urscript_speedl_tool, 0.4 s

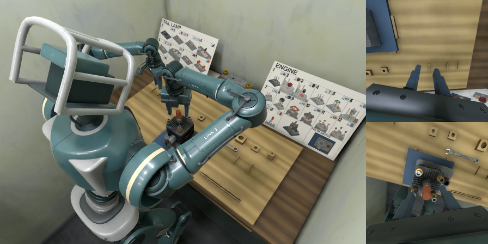R -67 706 641, 0 100 1, 98 0 -21, 59. L -174 761 882, 0 100 0, -53 0 85, 30. Base. Camera 947, -5 77 64, 100 7 0

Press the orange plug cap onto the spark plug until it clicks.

speedl(in_tool([0.000, 0.000, -0.023, 0.00, 0.00, 0.00]), a=5) # right
rq_move(116) # right
speedl(in_tool([0.000, 0.000, 0.000, 0.00, 0.00, 0.00]), a=5) # left
rq_move(186) # left
set_base([0.000, 0.000, 0.000])
